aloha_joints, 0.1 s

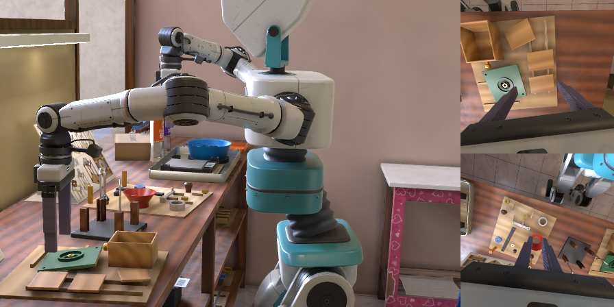R joints 125 65 -99 114 -67 104 51, 370 -300 273, 0 0 -100, 0 100 0, 24. L joints 108 46 -120 75 -73 78 -155, 547 347 113, 0 0 -100, -1 100 0, 107. Torso joints 322. Base. Camera 180 1709 573, 0 -98 -19, -100 -1 3
[1.889, 0.797, -2.088, 1.308, -1.276, 1.363, -2.711, 0.84, 2.184, 1.134, -1.734, 1.995, -1.168, 1.818, 0.892, 0.19, 0.322, 0.000, 0.000, 0.000]

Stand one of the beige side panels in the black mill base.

[1.816, 0.794, -2.094, 1.261, -1.300, 1.311, -2.747, 0.84, 2.184, 1.134, -1.734, 1.995, -1.168, 1.819, 0.892, 0.19, 0.322, 0.000, 0.000, 0.000]
